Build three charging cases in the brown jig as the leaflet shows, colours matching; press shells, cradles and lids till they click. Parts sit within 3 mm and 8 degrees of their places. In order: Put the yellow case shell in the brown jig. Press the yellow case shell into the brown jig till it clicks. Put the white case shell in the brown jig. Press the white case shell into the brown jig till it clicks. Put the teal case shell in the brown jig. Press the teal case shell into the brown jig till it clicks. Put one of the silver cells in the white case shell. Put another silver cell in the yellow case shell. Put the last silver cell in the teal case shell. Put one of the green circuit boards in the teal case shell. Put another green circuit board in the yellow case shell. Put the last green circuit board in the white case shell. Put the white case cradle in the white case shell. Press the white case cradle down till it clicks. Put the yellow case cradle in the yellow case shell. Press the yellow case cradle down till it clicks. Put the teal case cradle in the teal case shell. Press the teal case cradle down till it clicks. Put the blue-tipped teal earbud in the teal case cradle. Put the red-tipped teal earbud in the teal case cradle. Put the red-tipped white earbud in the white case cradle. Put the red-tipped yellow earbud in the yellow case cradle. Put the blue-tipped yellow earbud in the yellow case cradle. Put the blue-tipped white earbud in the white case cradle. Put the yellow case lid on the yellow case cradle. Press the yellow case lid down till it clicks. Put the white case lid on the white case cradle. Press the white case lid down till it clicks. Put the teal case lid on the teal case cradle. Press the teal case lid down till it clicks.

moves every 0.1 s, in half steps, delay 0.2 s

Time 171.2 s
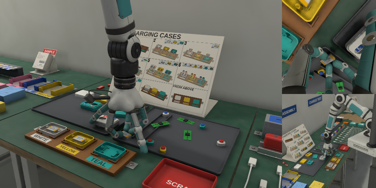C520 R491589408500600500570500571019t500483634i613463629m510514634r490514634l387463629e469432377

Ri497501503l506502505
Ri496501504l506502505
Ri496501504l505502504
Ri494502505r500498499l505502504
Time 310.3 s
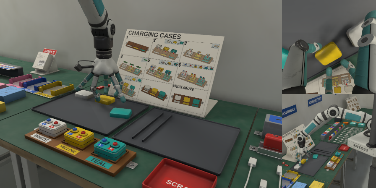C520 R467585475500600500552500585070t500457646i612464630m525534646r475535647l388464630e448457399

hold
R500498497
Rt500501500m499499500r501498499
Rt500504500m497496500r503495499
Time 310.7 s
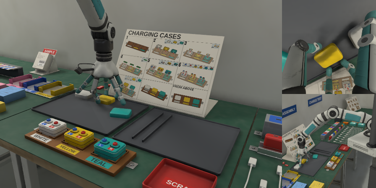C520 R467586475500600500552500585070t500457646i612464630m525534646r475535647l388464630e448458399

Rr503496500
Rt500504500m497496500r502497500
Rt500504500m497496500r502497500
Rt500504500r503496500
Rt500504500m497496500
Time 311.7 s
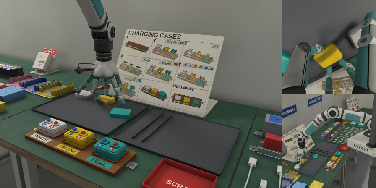C520 R467586475500600500552500585056t500463647i609465633m520529647r479529646l389464631e448458399

Ri498500501l506502505
hold
Ri499500501l503501502
R500494497i496502503l501500501
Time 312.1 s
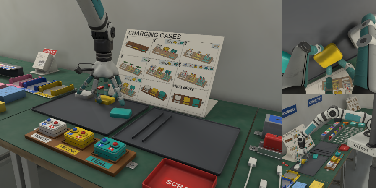C520 R467586475500600500552500585055t500464647i606465635m520528647r480529646l395466636e448458399

R500480497l502500501
R498462496i498501501l501500501
R497450485i498500501l499500499
R497446470i499500501l500500499
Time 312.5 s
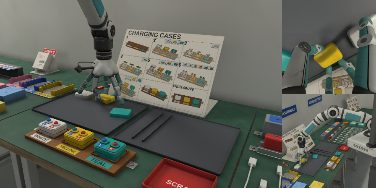C520 R467583475500600500552500585055t500464647i603467637m520528647r480529646l397466638e447455399

R496450446l499500499
R495460424l502501501
R493476407
R492488400
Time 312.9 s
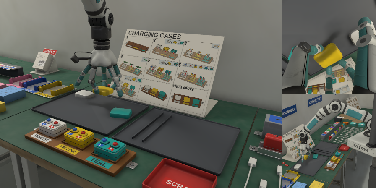C520 R466573465500600501552499586055t500464647i602467638m520528647r480529646l397466637e447440393

R493496398
R493496398
R490498399
R490498399
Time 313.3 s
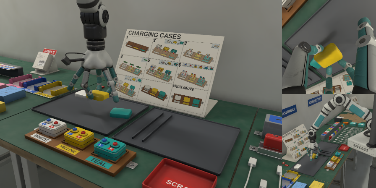C520 R465572443500600501552499585055t500464647i602467638m520528647r480529646l399467638e447427384

R491498397
R493498398
R493498398
R493500398
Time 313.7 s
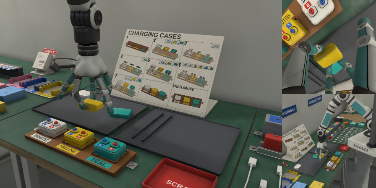C520 R463572422500600501552499585055t500464647i602467638m520528647r480529646l399467638e447418377

R490502404
R493506414
R496508438
R497510461i501500499m499496499r501497500
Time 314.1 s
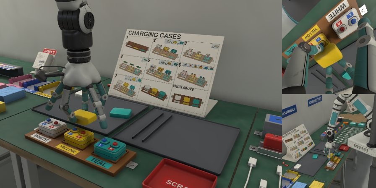C520 R461572401500600501552499585055t500464647i602467638m520528647r480529646l399467638e449413370

R497506482
hold
R500498497i499500500
hold
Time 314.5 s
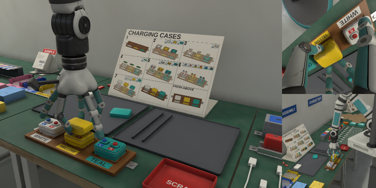C520 R461574396500600500552500585055t500464647i602467638m521528647r480529647l399467638e449414370

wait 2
R500504500498500499500
R500512500
R500514497500500497500
R500514497
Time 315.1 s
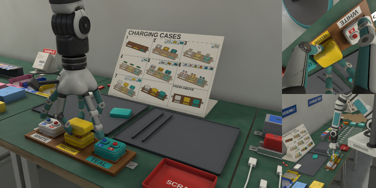C520 R461575397501600499552500585055t500464647i601467638m521528647r480529647l399467638e450415372

R500510497
R500506497t500503499m499498499r501498499
Rt500501500m500499500r500499500
Rt500499500m500501500r500501500
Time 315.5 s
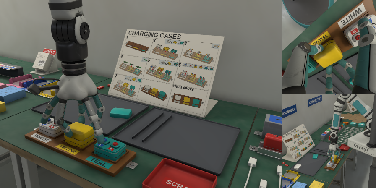C520 R461578397502600499552500585055t500464647i601467638m521528647r480529647l399467638e450417374

Rr499501500
Rt500499500m501501500r499501500
Rt500499500m501501500r499501500
Rt500497500m502502500r498502500
Rt500498500i501500500m502502500l499500500
Ri506498496r498502500l494498496
Rt500501500i508497494m501501500l492497494
